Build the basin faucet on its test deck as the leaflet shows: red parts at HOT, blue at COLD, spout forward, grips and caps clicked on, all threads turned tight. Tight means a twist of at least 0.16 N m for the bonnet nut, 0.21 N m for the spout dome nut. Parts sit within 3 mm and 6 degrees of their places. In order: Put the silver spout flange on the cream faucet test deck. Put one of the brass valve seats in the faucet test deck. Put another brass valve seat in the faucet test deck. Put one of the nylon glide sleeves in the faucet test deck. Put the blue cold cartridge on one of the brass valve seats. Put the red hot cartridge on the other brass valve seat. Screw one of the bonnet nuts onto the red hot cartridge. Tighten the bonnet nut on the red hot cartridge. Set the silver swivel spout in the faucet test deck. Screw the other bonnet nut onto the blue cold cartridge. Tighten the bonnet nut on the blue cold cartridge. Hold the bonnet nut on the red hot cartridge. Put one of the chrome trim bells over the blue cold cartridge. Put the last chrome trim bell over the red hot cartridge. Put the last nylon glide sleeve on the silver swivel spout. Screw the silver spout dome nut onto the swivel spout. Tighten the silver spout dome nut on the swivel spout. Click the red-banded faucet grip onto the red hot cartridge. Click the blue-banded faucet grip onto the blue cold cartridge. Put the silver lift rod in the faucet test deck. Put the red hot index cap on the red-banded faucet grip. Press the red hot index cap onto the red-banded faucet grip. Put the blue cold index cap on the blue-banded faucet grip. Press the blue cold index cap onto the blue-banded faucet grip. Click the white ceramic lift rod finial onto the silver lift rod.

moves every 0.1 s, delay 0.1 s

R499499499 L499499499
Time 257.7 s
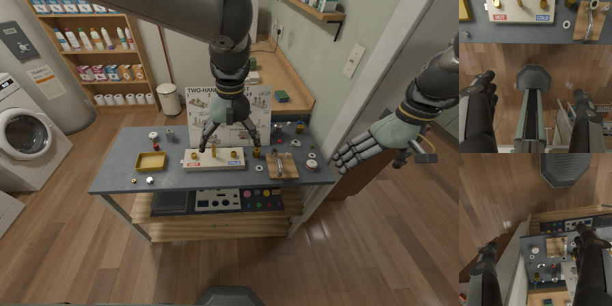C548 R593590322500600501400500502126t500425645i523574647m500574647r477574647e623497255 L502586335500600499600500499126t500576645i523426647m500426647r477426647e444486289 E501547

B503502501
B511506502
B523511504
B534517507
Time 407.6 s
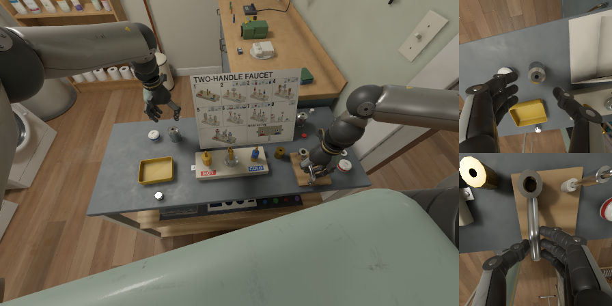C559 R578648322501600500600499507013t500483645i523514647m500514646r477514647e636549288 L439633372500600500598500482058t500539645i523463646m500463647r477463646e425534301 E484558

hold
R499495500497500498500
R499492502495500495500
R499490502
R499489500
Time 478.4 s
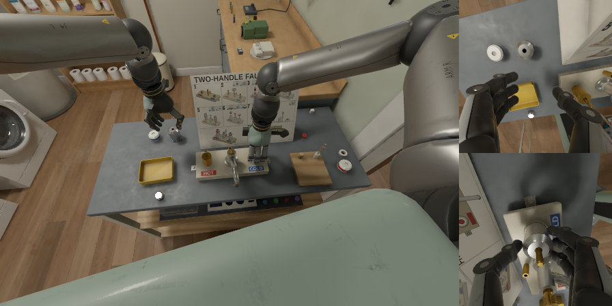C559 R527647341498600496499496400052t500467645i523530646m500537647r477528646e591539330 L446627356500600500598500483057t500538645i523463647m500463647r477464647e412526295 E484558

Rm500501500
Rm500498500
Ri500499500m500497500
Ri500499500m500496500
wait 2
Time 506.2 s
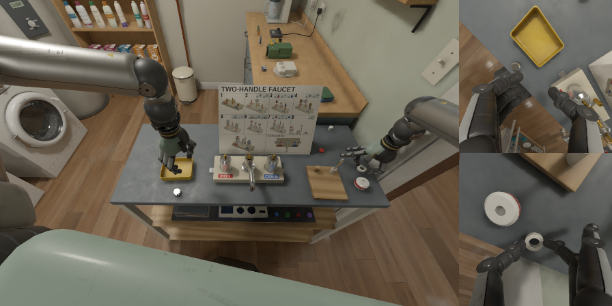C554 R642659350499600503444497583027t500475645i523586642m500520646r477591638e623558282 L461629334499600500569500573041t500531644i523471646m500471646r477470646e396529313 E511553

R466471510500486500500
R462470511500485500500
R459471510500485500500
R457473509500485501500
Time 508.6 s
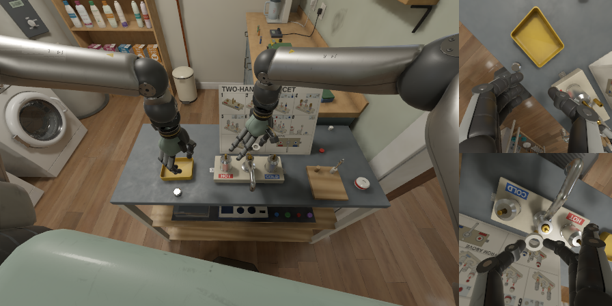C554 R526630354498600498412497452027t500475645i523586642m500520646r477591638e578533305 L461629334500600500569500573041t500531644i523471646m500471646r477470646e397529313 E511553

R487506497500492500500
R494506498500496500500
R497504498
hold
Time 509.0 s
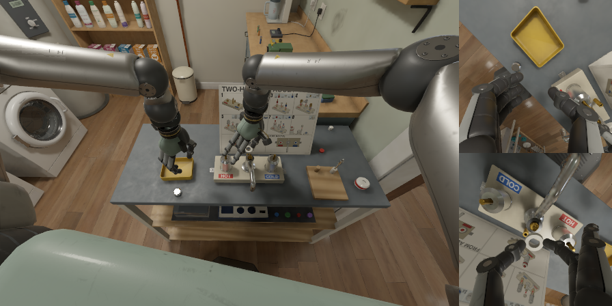C554 R520633354498600498418497443027t500475645i523586642m500520646r477591638e572535306 L461629334500600500569500573041t500531644i523471646m500471646r477470646e397529313 E511553

R501499499500499500500
hold
hold
R501499498
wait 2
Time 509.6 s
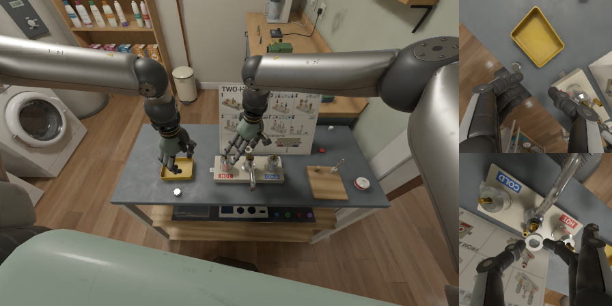C554 R520633354498600498418497443027t500475645i523586642m500520646r477591638e572535306 L461629334500600500569500573041t500531644i523471646m500471646r477470646e397529313 E511553

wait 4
R501499498
R502499496
R503499494
R504499494
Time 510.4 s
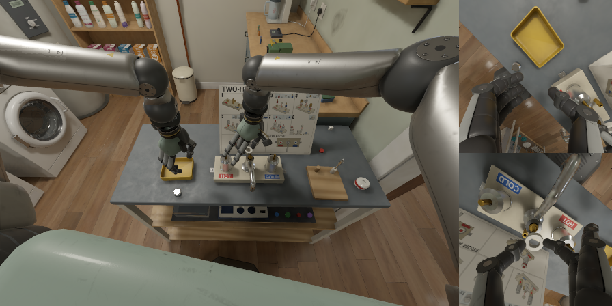C554 R520633353498600498418497443027t500475645i523586642m500520646r477591638e573535306 L461629334500600500569500573041t500531644i523471646m500471646r477470646e397529313 E511553

R504499494
R504499494500500499500
R504500494
R503502494
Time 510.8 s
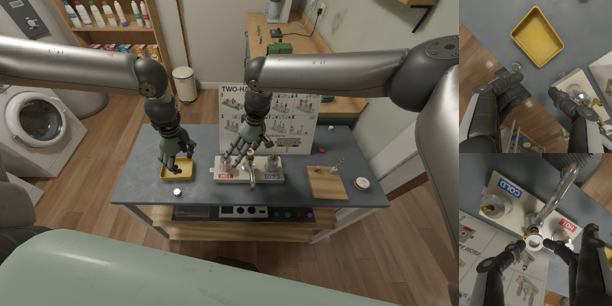C554 R522633351498600498418498443027t500475645i523586642m500520646r477591638e575534306 L461629334500600500569500573041t500531644i523471646m500471646r477470646e397529313 E511553

R502503496
R501504497501500499500
R501505498t500505499m500492497
R501505498e496501501
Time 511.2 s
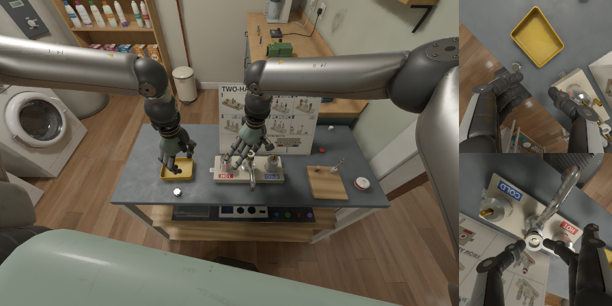C554 R522635350499600499418499443027t500475645i523586642m500520646r477591638e575535306 L461629334500600500569500573041t500531644i523471646m500471646r477470646e397529313 E511553

R501505499
R501504499
R501505499
R501505499
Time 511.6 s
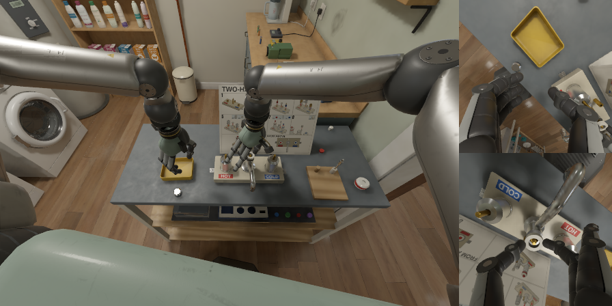C554 R522638350500600499418499443027t500474645i523586642m500519645r477591638e575536306 L461629334500600500569500573041t500531644i523471646m500471646r477470646e397530313 E511553

R501505498
R501504498
R501505499
R500505499
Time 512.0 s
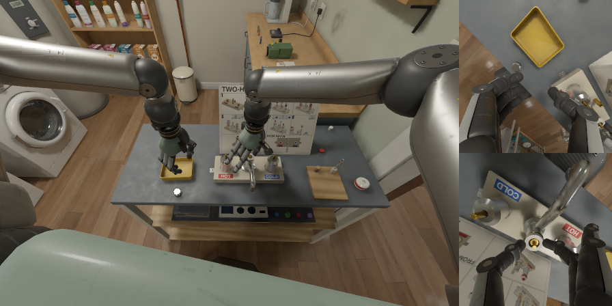C554 R522640350500600499418499443027t500474645i523586642m500519645r477591638e575537306 L461629334500600500569500573041t500531644i523471646m500471646r477470646e397530313 E511553

R500504499m500494499
R501499499
hold
Rm500492498
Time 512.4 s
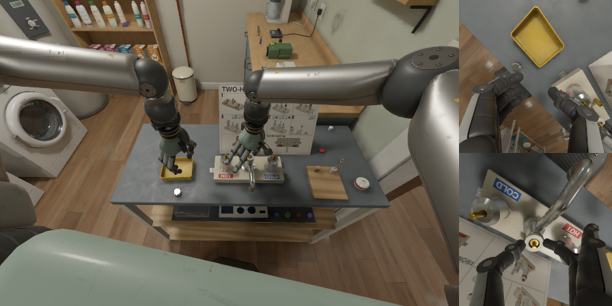C554 R522640350500600499418499443027t500475645i523586642m500520646r477591638e574538307 L461629334500600500569500573041t500531644i523471646m500471646r477470646e397530313 E511553

hold
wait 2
Rt500504499i500504498m500495498
Rt500501500i500501499m500498500
Rt500499500i500499500m500501500
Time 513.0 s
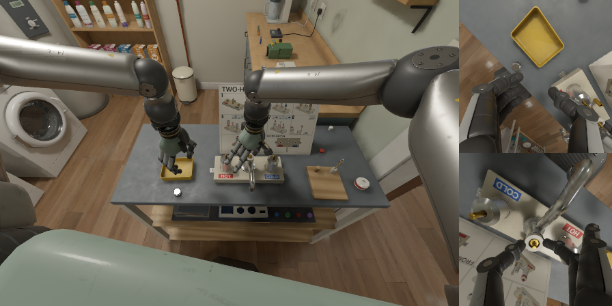C554 R522640350499600499418499443027t500475645i523587641m500520646r477591638e575538307 L461629334500600500569500573041t500531644i523471646m500471646r477470646e397530313 E511553

Ri500499501
Rt500499500m500501500
Rt500499500m500501500
Rt500496500i500501500m500505500r500501499
R501499498t500495500i500507495m500507500r500505496
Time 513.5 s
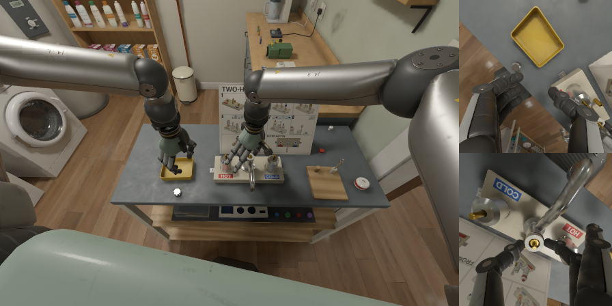C554 R522640350500600499418499443030t500473645i523587641m500521646r477591638e574538307 L461629334500600500569500573041t500531644i523471646m500471646r477470646e397529313 E511553

Ri500511492r500508494
Rt500498500i500509494m500504501r500509493
Rr500507494
Ri500505496
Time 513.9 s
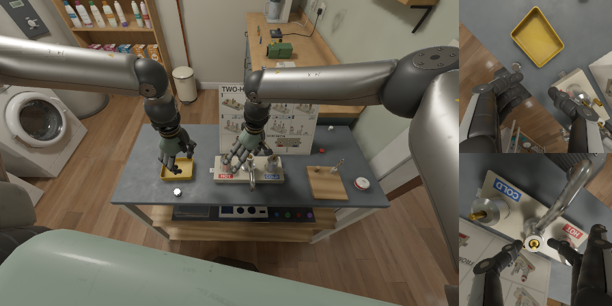C554 R522640350500600499418499443041t500469645i523594636m500528646r477598633e575538307 L461629334500600500569500573041t500531644i523471646m500471646r477470646e397529313 E511553

Ri500507494
Rr500504497
hold
Rr500503497
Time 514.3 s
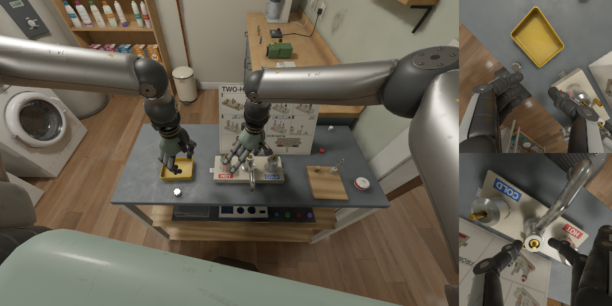C554 R522640350500600499418499443042t500469645i523600631m500529647r477600632e575538307 L461629334500600500569500573041t500531644i523471646m500471646r477470646e397529313 E511553

Ri500502498
R501499499
R502499499i500502498
Ri500503497
hold
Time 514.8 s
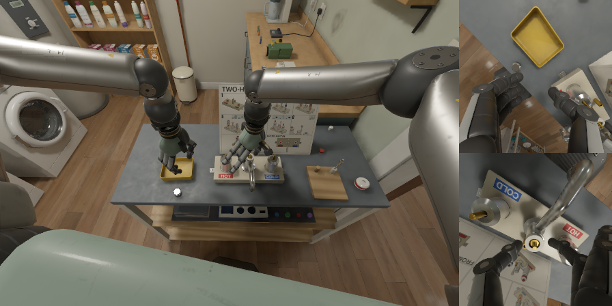C554 R523640350500600499418499443042t500469645i523600631m500529647r477603629e575538306 L461629334500600500569500573041t500531644i523471646m500471646r477470646e397530313 E511553

hold
R501492499500501500500 L498506496500483500500
R503484499500503500500 L495513493499465500500
R513481496500510500500 L491520490499457500500
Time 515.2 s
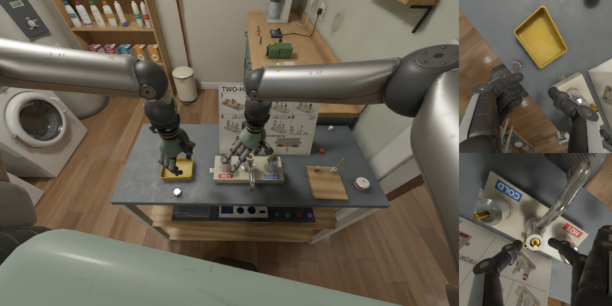C554 R523638350500600499417499444042t500469645i523600631m500529647r477603629e575537306 L460631333499600500555500583041t500531644i523471646m500471646r477470646e397530313 E511553

R526483493500516500500 L489525489499457500500e494516499
R538487492500520500500 L489527488499456500500
R545491490500523500500 L489527488499454500500
R546493489500525500500 L489527488499455499500
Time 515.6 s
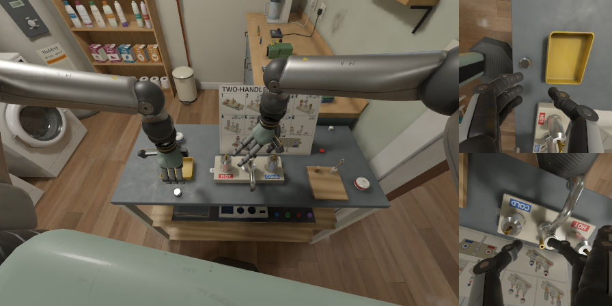C554 R535632348499600499406499466042t500469645i523600631m500529647r477603629e586534303 L456642329500600498492502600041t500531644i523471646m500471646r477470646e393538312 E511553

R546493490500526500500e534493484 L489527488499457499500e489518493
R546494490500527499500e530488482 L490525490499460499500e491515495
R547493489500528499500e531492481 L493523492500463499500e494514494
R546494489500527500500e532500480 L496516495500473499500
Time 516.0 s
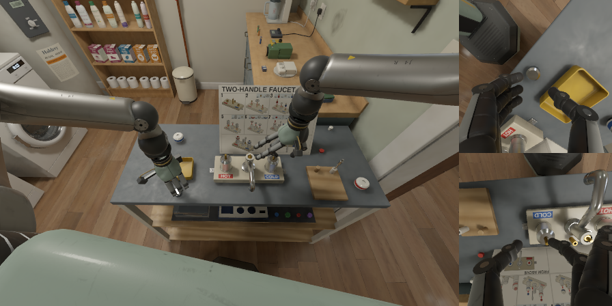C554 R555629344500600500400500505042t500469645i523600631m500529647r477603629e602531296 L451654325502600497435504576041t500531644i523471646m500471646r477470646e388546309 E511553

R547494490500527500500e531502479 L498511496500484500500
R545495490499526500500e527503480 L500505498500493500500
R542496491499525500500e521496481
R536498492500524499500e515493484
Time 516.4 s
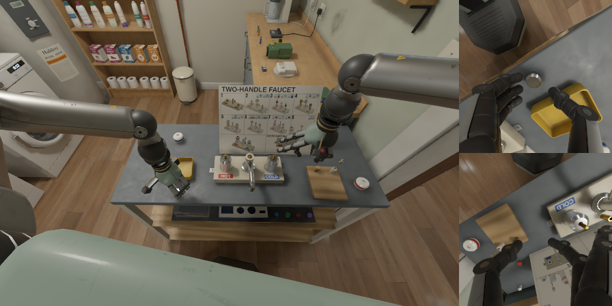C554 R574627340499600500410499544042t500469645i523600631m500529647r477603629e616531286 L450658324503600497420504560041t500531644i523471646m500471646r477470646e387549308 E511553

R529500493500522499500e513498487 L500499499500500500500
R519504495500516499500e508503493
R512506497500512500500
R506504498500507500500
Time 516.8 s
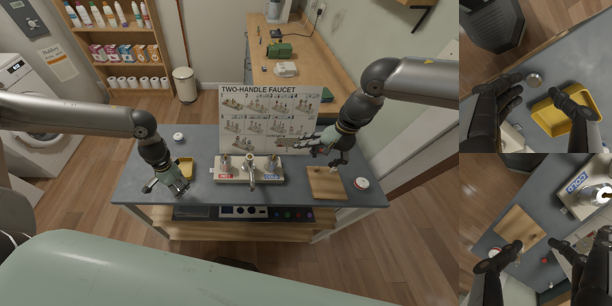C554 R585628338500600500427500568042t500469645i523600631m500529647r477603629e623530280 L450658324503600497420504560041t500531644i523471646m500471646r477470646e387549309 E511553

hold
hold
hold
hold
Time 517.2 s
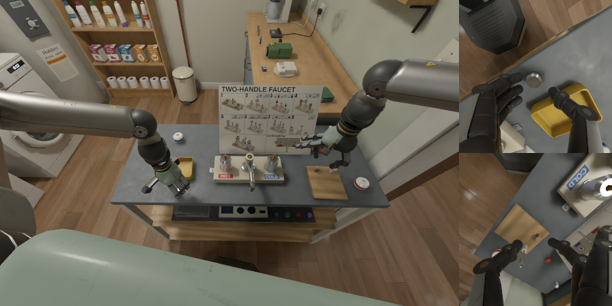C554 R586629337500600500430500571042t500469645i523600631m500529647r477603629e623531279 L450658324503600497420504560041t500531644i523471646m500471646r477470646e387549308 E511553

hold
L501499499
hold
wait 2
L500505496
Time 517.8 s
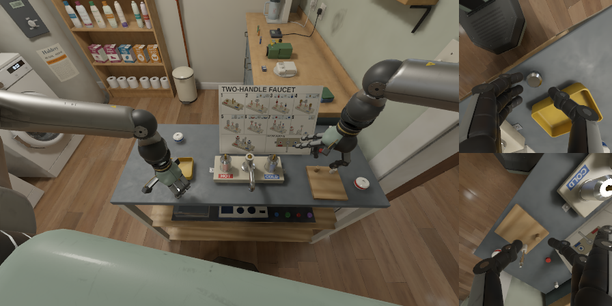C554 R586629338500600500430500571042t500469645i523600631m500529647r477603629e623531279 L450658324503600497420504560041t500531644i523471646m500471646r477470646e387549308 E511553

L500511494
L500515495
L500514497501500499500
L500511498
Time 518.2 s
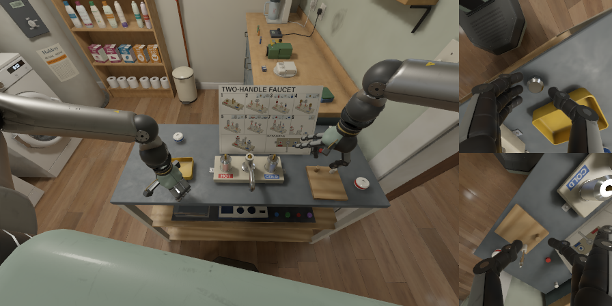C554 R586629338500600500430500571042t500469645i523600631m500529647r477603629e623531279 L450662322503600497420504560041t500531644i523471646m500471646r477470646e387551309 E511553

L500507499
hold
R500500499
L500500499t500500501
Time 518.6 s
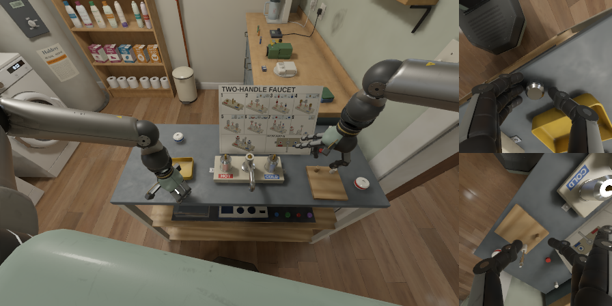C554 R586629338500600500430500571042t500469645i523600631m500529647r477603629e623531279 L450666322504600498420504560041t500531644i523471646m500471646r477470646e387553309 E511553

Lt500498500i500503500m500503500r500503500
Lt500494500i500506500m500507500r500507500
Lt500491500i500510500m500510500r500510500
Lt500498500i500501500m500501500r500501500
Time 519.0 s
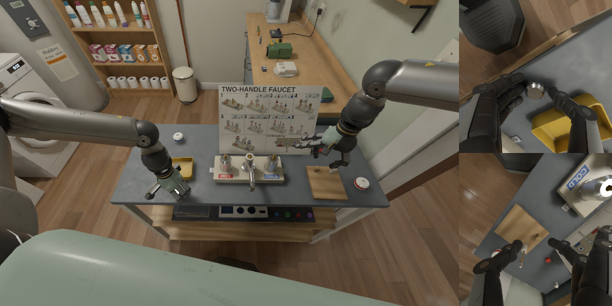C554 R586629338500600500430500571042t500469645i523600631m500529647r477603629e623531279 L450666322504600498420504560038t500530645i523474646m500474646r477473646e387553309 E511553

Lt500490498i500504499m500504499r500504499
Lt500481493i500509497m500509497r500509497
Lt500474489i500514496m500514496r500514496
Lt500478491m500515496
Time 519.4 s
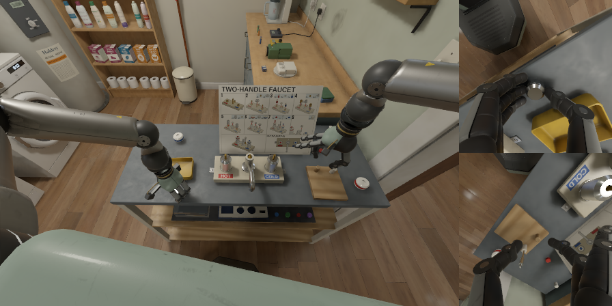C554 R586629338500600500430500571042t500469645i523600631m500529647r477603629e623531279 L450666322504600498420504560026t500522644i523480645m500478646r477479646e387553309 E511553

Li500508498m500520494r500508498
Lt500484494i500505499m500525492
R500499499 Lt500486495i500503500r500502500
Lt500488496i500501500m500522494r500500501
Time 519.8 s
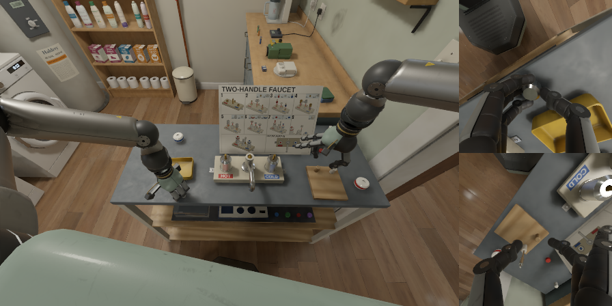C554 R586629338500600500430500571042t500469645i523600631m500529647r477603629e623531279 L450666322504600498420505560024t500515642i523491643m500474647r477491642e387553309 E511553

Lt500490497i500499501m500518495r500498501
L502496500500497500500t500493498i500497501m500516496r500497501
L505490500500494500500t500494498i500496501m500515496r500496501
L512484501500490500500t500496499i500496501m500514497r500496502
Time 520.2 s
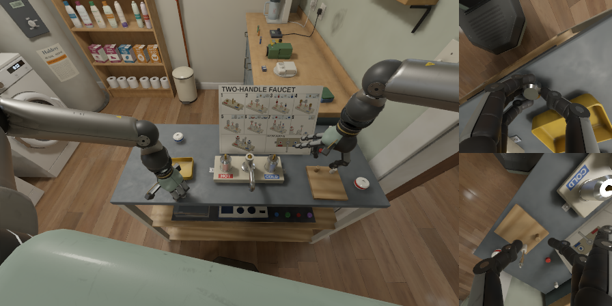C554 R586629338500600500430500571042t500469645i523600631m500529647r477603629e623531279 L450665322504600498419505559025t500517643i523490644m500474647r477490643e387553309 E511553

L523479502500486500500t500496499m500513497
L535476504500483500500t500497499i500498501m500515496r500497501
Re498501502 L543474506500482500500t500495499i500500501m500515496r500499500e535487526
L547473508500481500500m500514496
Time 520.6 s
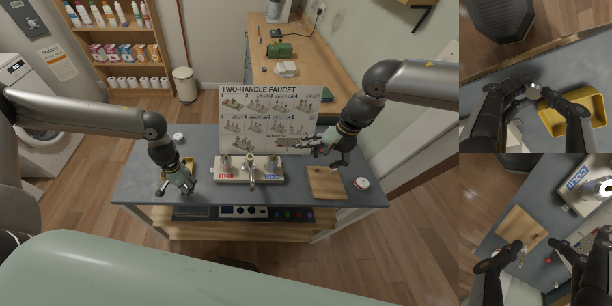C554 R586629338500600500430500571042t500469645i523600631m500529647r477603629e623531279 L460657324505600499409505542025t500519644i523487645m500476648r477487645e393551314 E511553

L548473510500480500500
L548475512499479500500t500494498i500499500m500511497
L548475514500478500500t500495498m500510497r500499500
L547476516500478499500e544487515
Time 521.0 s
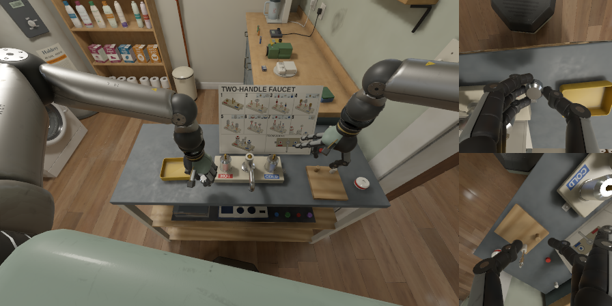C554 R586629338500600500430500571042t500469645i523600631m500529647r477603629e623531279 L480646329504600499401504513025t500521645i523487645m500477647r477486645e410545324 E511553

L547477519500479499500t500496499r500499501e546478511
L545479522500479499500t500495499m500511497e547479508
L543481523500479500500t500494498m500512497e544488506
L540482524500480499500t500493498m500511497e543486503
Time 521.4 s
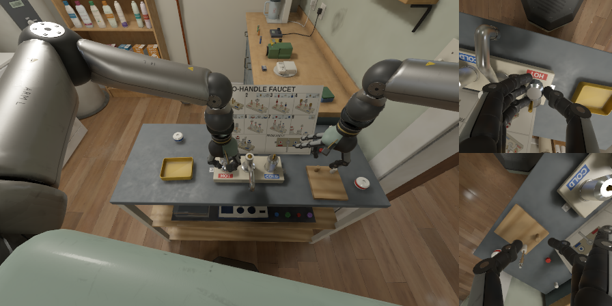C554 R586629337500600500430500571042t500469645i523600631m500529647r477603629e623531279 L500637337504600501402504481026t500521645i523486645m500478647r477485646e430537329 E511553

L533487522500481499500m500510497e538490501
L527490519501483499500t500494498m500509497e532496500
L522496514501485499500
L515500510500488499500
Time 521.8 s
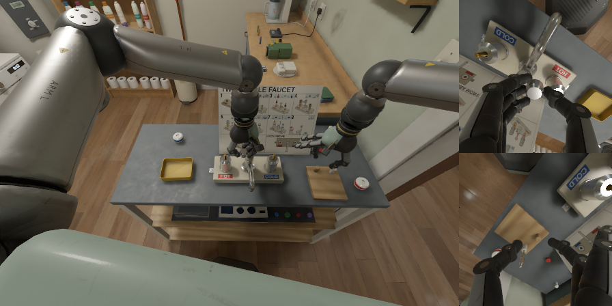C554 R586629337500600500430500571042t500469645i523600631m500529647r477603629e623531279 L515632347504600502411504454025t500521645i523486645m500478647r477485646e446533329 E511553

L508504506500492500500
L502504503501496500500
L500502500501498500500
hold
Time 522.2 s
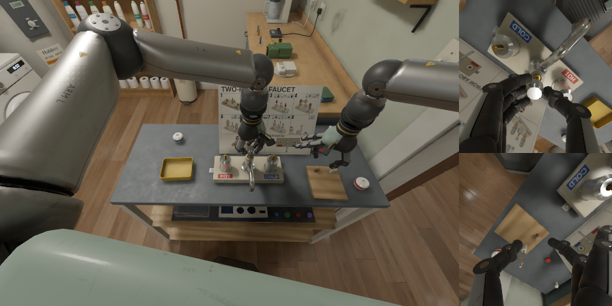C554 R586629337500600500430500571042t500469645i523600631m500529647r477603629e623531279 L520633351503600503418504443026t500521645i523486645m500478647r477485646e451535329 E511553

hold
hold
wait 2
L497499500
hold
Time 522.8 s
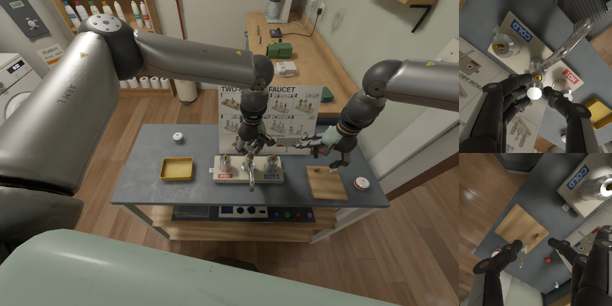C554 R586629337500600500430500571042t500469645i523600631m500529647r477603629e623531279 L520633351503600503418504442026t500521645i523486645m500478647r477485646e451536330 E511553

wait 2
Rt500498500i500502498m500503500r500499501
Rt500487504i500495504m500513503r500492507
Rt500475504i500489508m500527503r500482513
Rt500464501i500482511m500539500r500476515
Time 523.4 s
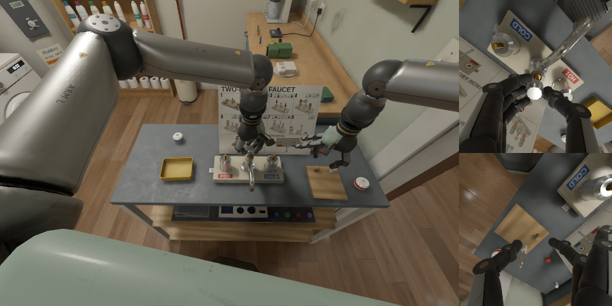C554 R586629337500600500430500571048t500467646i523599633m500532648r477601630e623531279 L520633351503600503418504442026t500521645i523486645m500478647r477485646e451536330 E511553

Rt500466497i500480510m500530498r500479512
Rt500477496m500520496r500486506
Rt500487497m500509498r500493503
Rt500493498
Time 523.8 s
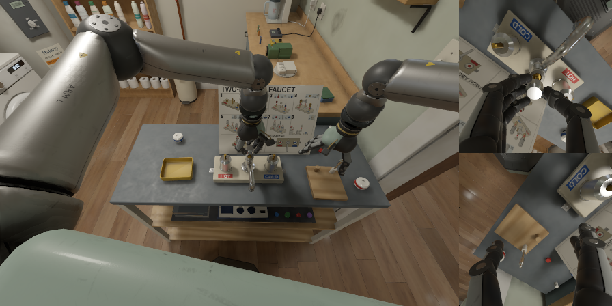C554 R586629337500600500430500571120t500431647i523575647m500569648r477577645e623531279 L520633351503600503418504442026t500521645i523486645m500478647r477485646e451536330 E511553

hold
Rt500501499i500497500m500497500r500496500 L499498498
Rt500506499i500493500m500493499r500493500 L500498496
Rt500510500i500491500m500490500r500490500 L500499494
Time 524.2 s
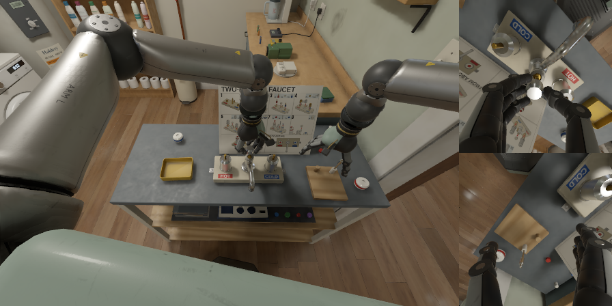C554 R586629337500600500430500571126t500426645i523573647m500573647r477573647e623531279 L520633351503600503418504443026t500521645i523486645m500478647r477485646e451536330 E511553

Rt500511500i500490500m500490500r500490500 L501500494
Rt500509500i500490500m500490500r500489500 L500502495
Rt500508500i500489500m500489500r500489500 L500503496
Rt500506500i500489500m500490500r500489500 L499504498500500501500
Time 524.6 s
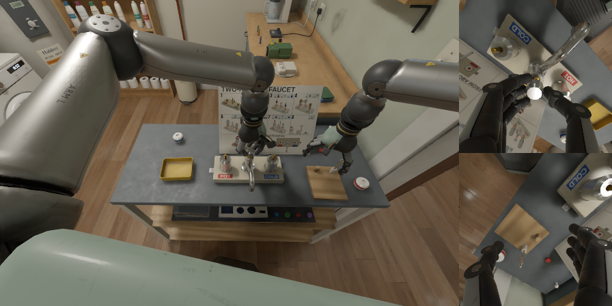C554 R586629337500600500430500571106t500437645i523561647m500561647r477561647e623531279 L521633349503600503418504442026t500521645i523486645m500478647r477485646e451536330 E511553

Rt500506500i500489500m500490500r500489500 L499504499
Rt500506500i500489500m500489500r500489500 L499504499
Rt500507500i500488500m500489500r500489500 L499504499
Rt500508500i500489500m500489500r500490500 L499505499
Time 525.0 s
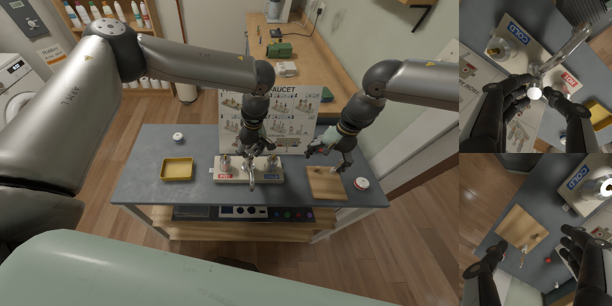C554 R586629337500600500430500571087t500444646i523548647m500548647r477548647e623531279 L521635349502600503418504442026t500521645i523486645m500478647r477485646e452537330 E511553

Rt500509500i500495500m500496500r500495500 L499505499
Rt500510500i500496500m500496500r500496500 L499504499
Rt500510499 L499504499m500511497
Rt500499500 L499503498
